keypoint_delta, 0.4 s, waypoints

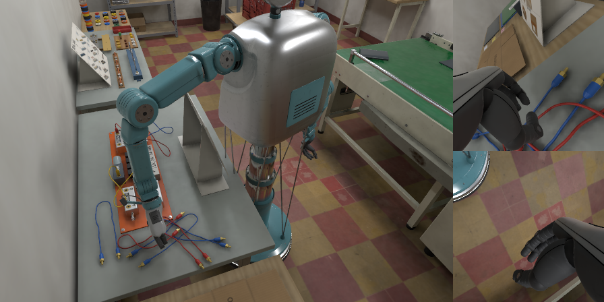R 522 1191 1289, 60 70 -39, -37 67 64, 25, tips 15 27 124, 21 67 125, 4 67 126. L -224 958 588, 0 100 0, -48 0 88, 7, tips 18 -31 106, 18 -63 107, 7 -44 74. Base. Camera 1795, 1 67 75, 100 -2 0

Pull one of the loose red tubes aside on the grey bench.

R500500500501497497498503502t500500500i500500500m500500499 L500533501502499497497499504t500500500i500501500m499500500 B500500500
